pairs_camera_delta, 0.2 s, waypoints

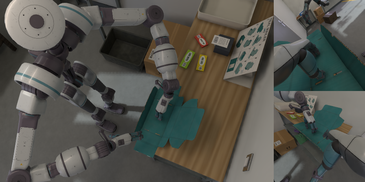R -73 282 1676, 5 -8 100, 99 -10 -6, 119, tips 22 -41 134, 30 158 132, 6 159 133. L 174 134 1789, 12 35 93, 40 -87 28, 75, tips 21 -11 153, 29 -106 154, 6 -106 154. Base. Camera 2535, -11 -35 -93

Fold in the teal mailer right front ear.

R: position x=+25 y=+13 z=+11 rotation rx=+9.5 ry=-3.2 rz=+1.9 thumb thumb_x=+0 thumb_y=+11 thumb_z=+8 index index_x=+0 index_y=-11 index_z=+10 middle middle_x=+0 middle_y=-11 middle_z=+10 | L: position x=+0 y=+2 z=+14 rotation rx=+0.9 ry=-0.1 rz=+0.0 grip=-1 thumb thumb_x=+1 thumb_y=+0 thumb_z=+0 index index_x=+1 index_y=+1 index_z=+0 middle middle_x=+0 middle_y=+0 middle_z=+0 | base forward=+0 left=+0 turn_left=+0.0
